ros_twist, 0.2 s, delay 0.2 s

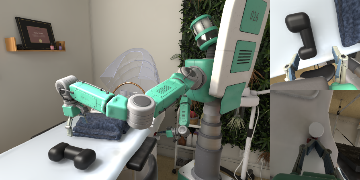R 401 61 -20, 86 40 -31, -43 91 0, 0. L 256 758 286, 9 -16 -98, 49 -85 18, 92. Base. Camera -500 1003 637, 77 -60 -22, -61 -79 0

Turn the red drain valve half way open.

right_twist: {linear: {x: 0.006, y: -0.004, z: 0.000}, angular: {x: 0.00, y: 0.00, z: 0.00}}
right_gripper: {position: 0.000}
left_twist: {linear: {x: 0.000, y: 0.000, z: 0.000}, angular: {x: 0.00, y: 0.00, z: 0.00}}
left_gripper: {position: 0.092}
cmd_vel: {linear: {x: 0.000, y: 0.000}, angular: {z: 0.00}}
